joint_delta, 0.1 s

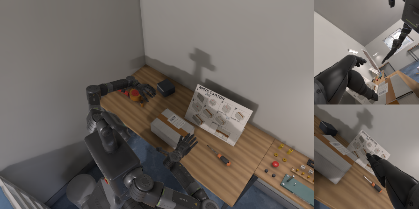R joints 65 54 -84 144 14 -76 77, 385 -111 983, 33 10 -94, 90 28 35, 30, tips 56 104 75, 27 144 96, 4 153 102, -17 142 101, -40 123 85. L joints 51 70 -63 73 0 81 74, 435 316 1044, 14 -85 -50, -9 49 -87, 96, tips 15 12 123, 21 -105 124, 4 -107 126, -12 -107 122, -28 -104 102. Torso joints 329. Base. Camera -109 -567 2273, 35 51 -78, 80 -60 -3

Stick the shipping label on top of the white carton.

done
